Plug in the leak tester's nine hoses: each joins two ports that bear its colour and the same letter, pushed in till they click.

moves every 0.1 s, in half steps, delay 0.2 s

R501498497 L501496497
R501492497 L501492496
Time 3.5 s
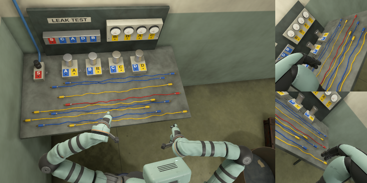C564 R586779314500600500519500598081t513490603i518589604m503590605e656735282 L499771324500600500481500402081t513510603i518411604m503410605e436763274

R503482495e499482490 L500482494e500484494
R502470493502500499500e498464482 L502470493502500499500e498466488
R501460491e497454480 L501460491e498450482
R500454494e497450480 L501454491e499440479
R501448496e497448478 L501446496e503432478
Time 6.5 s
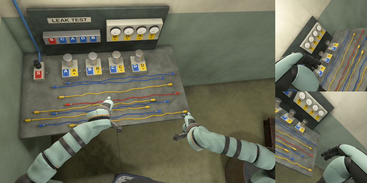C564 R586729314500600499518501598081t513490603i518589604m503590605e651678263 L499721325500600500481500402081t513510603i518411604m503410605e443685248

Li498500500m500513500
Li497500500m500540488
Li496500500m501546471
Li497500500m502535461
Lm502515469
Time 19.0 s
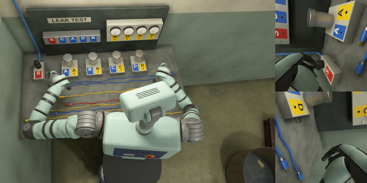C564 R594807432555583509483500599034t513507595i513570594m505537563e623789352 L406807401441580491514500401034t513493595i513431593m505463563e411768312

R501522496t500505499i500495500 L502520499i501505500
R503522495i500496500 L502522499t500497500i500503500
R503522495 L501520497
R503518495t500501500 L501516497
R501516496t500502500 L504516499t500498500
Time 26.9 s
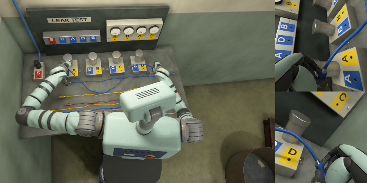C564 R572816440482596520522484596000t516529590i515549592m505529565e614796347 L427804426461586534443507418000t515473590i515451591m505471566e405751325

R471494508510512535500e484508491 L531472530502532493500
R473494507510512535500e499502496 L529472530503532495500
R471494508510512535500e497502497 L530472532503534495500
R471496508508512535500e490504497 L532472533503534495500
R471496508508512535500e494502500 L532472533504534494500
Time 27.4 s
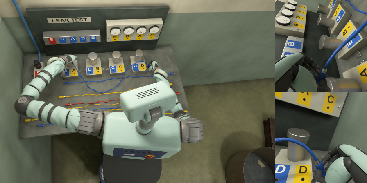C564 R562814444452582533539486591000t516529590i515549592m505529565e610798345 L436796436480586546419512442000t514473590i515451591m505471566e406744337

R469496508510512535500e499498503 L532472531504534494500
R471496508509512533500e497496505 L532472531503534495500
R475494506508510531500e493498504 L529474528503530495500
R477496506507510527500e488502502 L525478523501524496500
R482496504505508521500e488502502 L520484514501518497500
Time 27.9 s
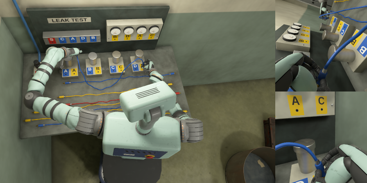C564 R552813447434560545553495585000t515529590i515549592m505529565e608798345 L445790446500585552406518471000t514473590i515451591m505471566e412752348

R488496502503504516500e492500503 L513486508502512499500
L508490504
hold
L503496497500500500500
hold
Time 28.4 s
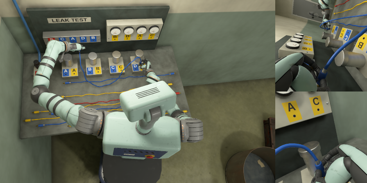C564 R548813448428548550557500582000t515529590i515549592m505529565e607799345 L449787450508585552403520483000t514473590i515451591m505471566e415753353

hold
hold
R490504489504502505500 L515490506497500499500
R478510480505502509500 L528482514493500498500
R473516475506500511500 L532478521492500496500
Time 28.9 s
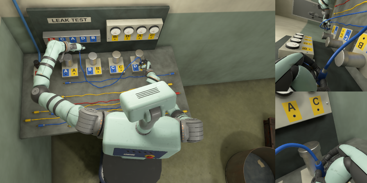C564 R548813448428548550557500582000t515529590i515549592m505529565e605800344 L449787450509585552404520483000t514473590i515451591m505471566e416753354

R473518475506500511500 L531480523493500498500
R484520484504500507500 L522486520496500499500
R496518493 L508492516
R501514497 L501496515
R504510499 L500496513
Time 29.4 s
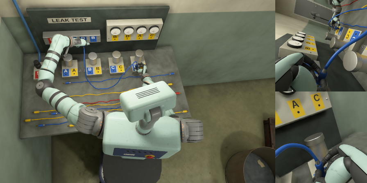C564 R542818443425540552557501582000t515529590i515549592m505529565e599803338 L456784456511588547404521482000t514473590i515451591m505471566e421752362

R501506497 L500496506
R502504499
hold
hold
hold
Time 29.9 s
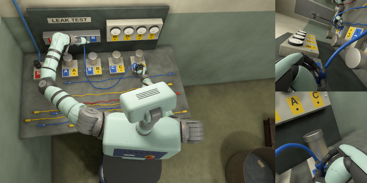C564 R542820443425539553557500582000t516529590i515550592m505529565e598803338 L455783458511588547404521482000t515473589i515451591m505471566e423752364

hold
hold
hold
R502506499501500502500 L500496506497500499500
R502510499505500503500 L499498511496504501500
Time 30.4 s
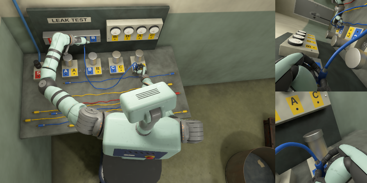C564 R542820443425539553557500582000t516529590i515549592m505529565e598803338 L455783458510588547404521482000t515473589i516451591m505471566e423752364

R503518503509498497500 L498502518497510505500
R503520508511494494500 L497502522500514506500
R504520507507496496500 L498502518
L500502513
R501512504494502502500 L501500508497496499500
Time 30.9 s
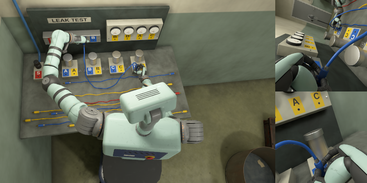C564 R541822444424537553555493583000t519529589i515549591m505529565e597803337 L455784461512588545402518489000t517473589i516451591m505471566e428751370

R501508502491504503500 L500498506497492497500
R502506499491504505500 L501496504499492496500
R502504499493504504500 L501496502499492496500
R502504499494502502500 L501496502
L501496502
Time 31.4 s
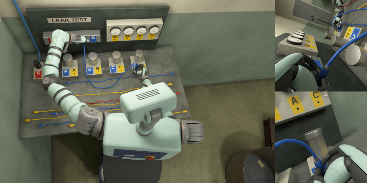C564 R542822444424537553557498582000t519529589i515549591m505529565e597803337 L455784460511589545403520485000t517473589i516451591m505471566e426751368

hold
hold
hold
R501500497504498501500t500516492i504484490m500499501e503500497 L501496497493500498500t499493497i501507496m500500501
R501494497508498499500t500506498i501494497m500500501e505502496 L502496493489500498500t500498499i501503499
R503484497504500499500t500499500i500499500m500500499 L503494484t500501500i500499500m500500499
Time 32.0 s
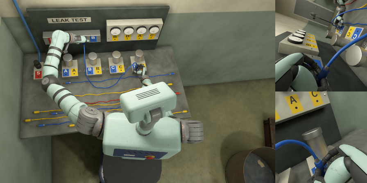C564 R542822444424537553557499582000t518529589i515549591m505529565e597803337 L455784460511589544404521483000t516473589i516451591m505471566e426751368

R505474496497502499500t500499500i500501500m500501499 L506494473501502502500t501501500m500500499e477496476
R505466496493502498500t501499499i500501499 L507494464505502503500t501502500i500499500e472496467
R506468494490502497500t501499499i500502499 L506496462504502501500t501503500i500498500
R504478494t501498500i500503500 L506496473t500503500i500497500m500499500
Rt499498500i500504500m500502499 L503498490502500499500t499501500i499497499m500498499
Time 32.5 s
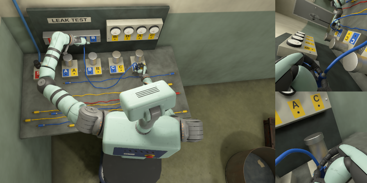C564 R542816443425540553558499582002t518526589i515551591m505530565e601802338 L456784454512590542403520484003t516476590i515449591m505471566e420750362

Rt498499501m500504498 Li499498500m500496500
Rt497499501m500505498 Lm500496500
R501498497m500504499 Lt499499501i500499501m500496500
Rm500503500 Lm500498499
L503494495m500498500
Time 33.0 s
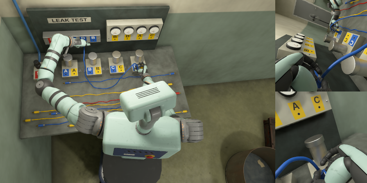C564 R542816443425541553558500582008t516524590i515555591m505535563e601802338 L456784453512590543403521484008t515477590i515445592m505467565e420750361

R501496496t499500500m500501500
Lm500499500
hold
hold
R501498502t500505500i500496500 L504498499501500502500t500495500i500505500m500498498
R501498504500498500500 L506498500
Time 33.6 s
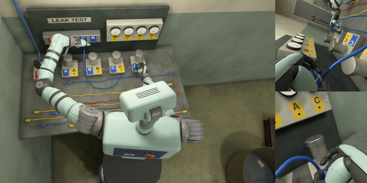C564 R542815443425541553558500582010t514524590i515555591m505536563e601802338 L456784453512589543403521484009t515476591i515445592m505465564e420750361

Ri500495500 Li501506500
R502496499t500498500i500495500 Lt500503500i501506500
R502496499t500497500i500495500 Li501506500
Rt500497500i501495500 Li501506500
Ri501495500 Lt500500499i500502499
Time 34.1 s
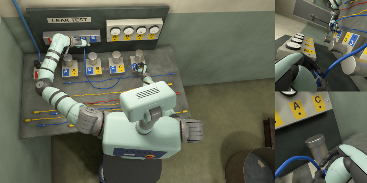C564 R542815444425541552557500582004t514527590i515549592m505536563e601802339 L456784453511589543403520484004t515474591i516452592m505463562e420750361

Ri501495500 Lt501494498i501505497m500500499
Rt500503499i500499499m500500499 Lt501489496i501508494m500500497
Rt501508498i501495497m500500498 Lt501486494i502511492
Rt501513495i501492494m500500497 Lt501487494i501511492m500500497
Rt502514494i502489493 Lt501487494m501500497
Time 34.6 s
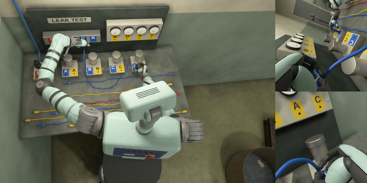C564 R542815444425541552557500582001t514526590i516544591m505536562e601802339 L456784454511590543403520484000t515472590i518457591m505463560e420750361

R504498499t502514494m500500497
R504498501t501510496i500492495 Li502512492m500500497
Rt501506498i501494497m500500497
Rt501508497i501493496 Lm500500498
Rt501507497m500500497 Lm500500498
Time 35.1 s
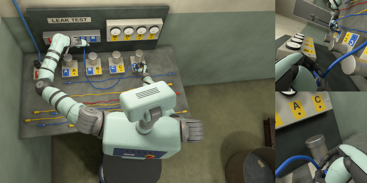C564 R542815444425541552557500582000t515528590i517544591m505537558e601802339 L456784453511589543403520484000t515472590i516456591m505463556e420750361

Rt500509496i499492495
Rt501510496m500500498
Rt501511495i499490494m500501498 Lt501487494m500499498
Rt501512494i500489493
Rt501513493i501488492
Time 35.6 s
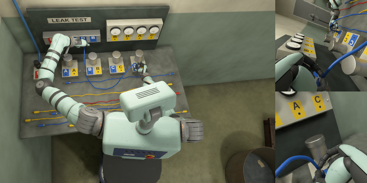C564 R542815444425541552557500582000t515528591i517544592m505537554e601802339 L456784453511589543403520484000t515472590i516456591m505463554e420750361

Rt502514492i502487491
hold
Rm500500499 L501494497
R503500497 L502492499
R506504498 L501490504
R504512501 L499494511
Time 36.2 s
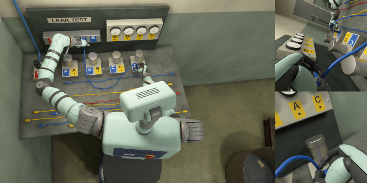C564 R542815444425541552557500582000t515528590i516543592m505538553e601802339 L456784453511590543403520484000t515472590i516456591m505462552e420750362

R504518505 L499500517
R503524509 L498504524
R503528514 L498506530
R503532516 L497508535
R503534516 L497508535498500501500
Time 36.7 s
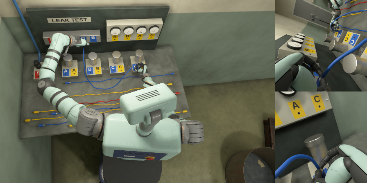C564 R542817444425540552557499582000t516528589i516544591m505538552e600801341 L456783455511589544403520484000t515472589i516456591m505462552e423751365

R503532514 L496506533
R504528513 L495506529
R503518509 L496502520
R503510503 L499498511
R504504499e511506490 L499496504
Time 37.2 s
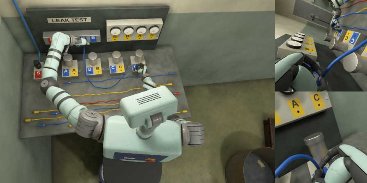C564 R542818444425540552557499582000t517527589i516543591m505537552e600801341 L456784456511589544403520484000t516471589i517456590m505462552e424751366

R504500499 L503494501
R504498499498500501500 L503494501
hold
hold
hold
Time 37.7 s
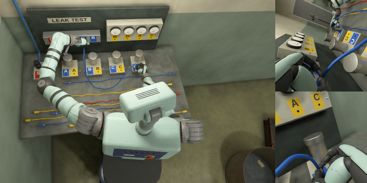C564 R542818444425541552557500582000t516528590i516543591m505537552e601802340 L456783455511590543403520484000t516471589i516456591m505462552e422751364

hold
hold
Rt500515494
R504496499t500512495i502491493m500500501 L502492499t501491501i501508500m500501502
R516490490t499503499i500502498m500498503 L501482491t500509514i497487514m500501505
R530482482t498495501i498512499m500499506 L501472483t498531514i496461513m500501506
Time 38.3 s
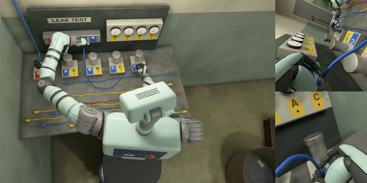C564 R542817444425541552557500582000t516528590i516543592m505537552e602802340 L456783455511590543403520484000t515471590i516456591m505462552e422751364

R547464469t498493501i498514500m500500508 L502464463t498536509i496459508m500500505
R559448461501498497500t499492501 L503460442500498500500t498529501i498470499m500500505
R561444460498496488500t499496500m500500504e577488491 L500470424499492503500m500500504e452464434
R559444463494492477500t500499499i500502500m500500502 L496486415499484504500t499506498
R553454469494490470500 L491504425499476504500
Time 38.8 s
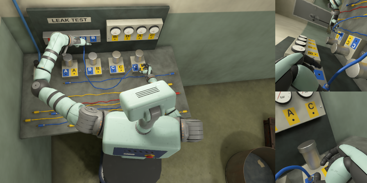C564 R553809438426543551556499583013t514521591i514557592m505537561e616802335 L456776446510590543404519482056t514507604i513413605m505463560e412744352

R545464478493488467500 L488516439497470505500
R545468483492486465500 L488522445497468505500
R545470483492486465500 L488522445498468507500
R544470481492488465500e554454522 L486520446498468507500
R544468479493488467500e550452523 L486518446498468507500
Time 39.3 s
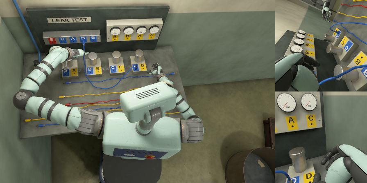C564 R567800430438567540546489588014t514521590i514558592m505536562e634792339 L452779428494590543411514457061t513511603i513411604m505463562e404729334

R544468479493488467500e547452520 L486520448498468507500
R544470479492488465500 L486524452500468506500
R543474483492488465500 L484524459500468506500
R540478487492488465500 L483526463498468507500
R539484491492488465500 L481528468501466508500
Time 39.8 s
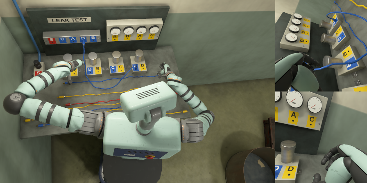C564 R578793425457585531532483593014t514521590i514558592m505537562e644782343 L448785415477590538425509435061t513511603i513411604m505463562e405718327

R540490495492490465500 L480528471501466508500
R538498500490490465500 L481530475500466506500
R537508504490488465500 L480532477500466506500
R535516511493488467500 L479534482498466507500
R536522518493488467500 L478536486499466509500
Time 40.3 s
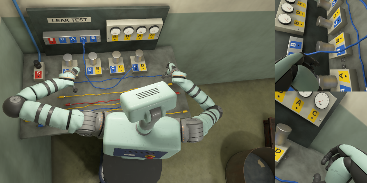C564 R591791424488597519514482597014t514521590i514558592m505537562e651769348 L441795406460588527451504413061t513511603i513411604m505463562e403725325

R535530522492488465500 L477538489501468508500
R534538526492488465500 L478540491500468506500
R532546531493488467500 L477540495498466507500
R531552536495488466500 L476540498499468509500
R531556540494488464500 L476540498501468508500
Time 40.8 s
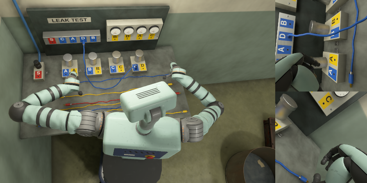C564 R602800430519597513497488599014t514521590i514558592m505537562e650767352 L434806403448585511481501402061t513511603i513411604m505463562e404744326

R531558540492488465500 L478540497501468508500
R527554537494490468500e474500528 L480536496498472507500
R524548532495492474500 L484530497500476506500
R518534523497492480500 L489522498499482504500
R513522514499494485500 L492512496499488503500
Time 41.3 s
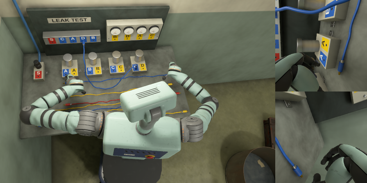C564 R611816441547588510484497599014t514521590i514558592m505537562e643768359 L428817402442581494509499400061t513511603i513411604m505463562e408760328

R506510506 L497504497501494502500
hold
R501496497500500500500
hold
hold
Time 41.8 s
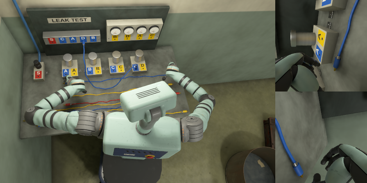C564 R613821444555583511481500598014t514521590i514558592m505537562e641768361 L426820402441580489517500402061t513511603i513411604m505463562e410763329

hold
R499498498 L499498498
hold
hold
L500496500
R502498499
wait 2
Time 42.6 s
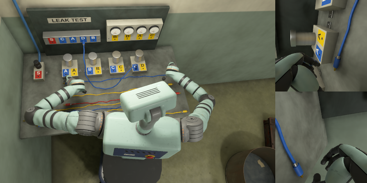C564 R613821444555583510481500598014t514521590i514558592m505537562e640769361 L426820402441580489517500401061t513511603i513411604m505463562e410763329

hold
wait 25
L515508499496502499500
L528520501493502498500
L526528502493502498500
L519532500495502497500
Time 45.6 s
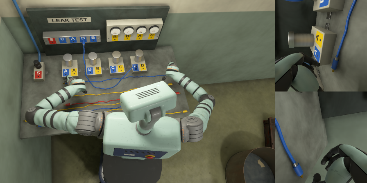C564 R613821444555583510481500598014t514521590i514558592m505537562e640769361 L429823403441580488516497401061t513511603i513411604m505463562e411766330

L510532499
L505526496e508510506
L504514486500500500500
L504502475
L505496471
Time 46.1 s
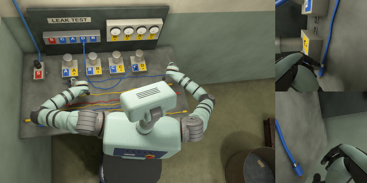C564 R613821444555583510481500598014t514521590i514558592m505537562e640768361 L431831402442580486516494401061t513511603i513411604m505463562e414770331

L504496469
L505496471
L504496475
L503498484
hold
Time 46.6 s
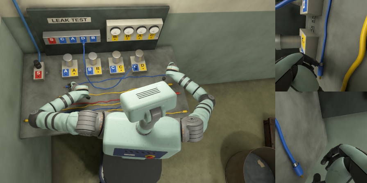C564 R613821444555583510481500598014t514521590i514558592m505537562e640768361 L433830395442580486515494401061t513511603i513411604m505463562e412770326

hold
hold
L501486502t500493502i500502501
L499474504t500489498i499508501
L496472508t500485493i499511496
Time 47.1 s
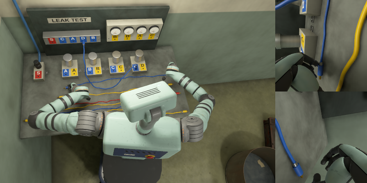C564 R613821444555583510481500598014t514521590i514558592m505537562e640768361 L433830394442580486516494401060t513509603i513412604m505463562e412769326

L495478510503500501500t500487488i500512492
L495482510t500490489i500511487
L493488511503500501500t501489493i501510490
L493490511t501489497i501510495
L492492509504500499500i501509498
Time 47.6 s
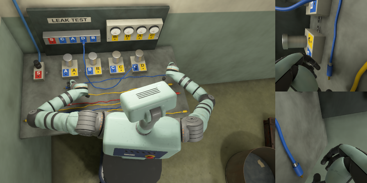C564 R613821444555583510481500598014t514521590i514558592m505537562e640768361 L431825397442580487516495401032t513491593i513430595m505463562e411768327

L494492508t500497499i500505499
L494492508503500501500i500505500e499492509
L494494508503500501500
L492494509504500501500t500499500i500502500
L492492509t500501500
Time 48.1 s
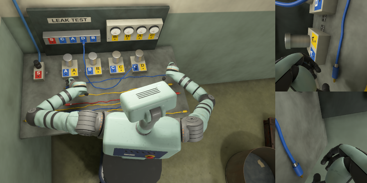C564 R613821444555583510481500598014t514521590i514558592m505537562e640768361 L429824400441580489516498401017t514482590i514441592m505463562e411765328

L494492508503500501500t501497499i501504498m500500499
Lt500499500i500500501m500500501
Lt500497499i500503499m500501500
Lt500499501i500498501m500500501
hold
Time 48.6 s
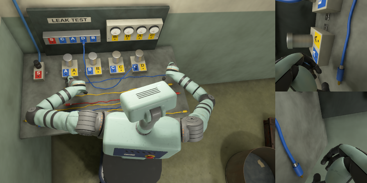C564 R613821444555583510481500598014t514521590i514558592m505537562e640768361 L428823402441580491516500401013t514479590i514444591m505464562e411765329

R501500497
R503508495500496500500 L501502497500494500500
R506520492500492500500 L501506497500488500500
R508532493500492500500 L504512499500482500500
R508538493500492500500 L504518499500478500500
R506536494500494500500 L502526499502482499500
